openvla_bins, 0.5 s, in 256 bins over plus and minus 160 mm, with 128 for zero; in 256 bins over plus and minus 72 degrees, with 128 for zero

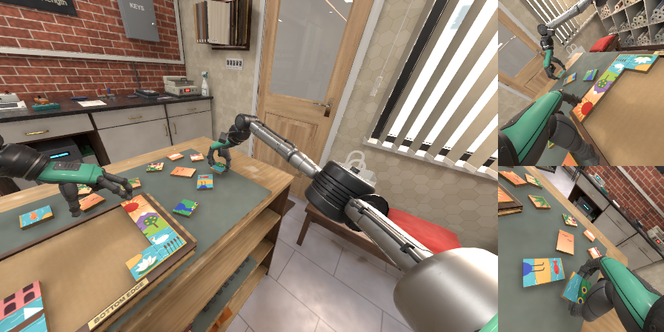R -115 1 663, -7 85 52, -86 -31 41, 52, tips 15 15 124, 24 81 125, 6 81 125, -10 40 63, -21 39 56. L -386 99 440, 4 81 58, -86 33 -40, 96, tips 15 11 123, 24 -104 125, 7 -104 125, -10 -41 66, -21 -39 59. Base. Camera 405, 7 -85 -52

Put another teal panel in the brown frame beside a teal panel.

85 165 44 132 88 103 98 128 128 128 128 128 128 128 128 128 128 128 126 129 129 127 54 156 70 121 181 168 255 128 128 128 128 128 128 128 128 128 128 128 128 128 128 128 128 128 128
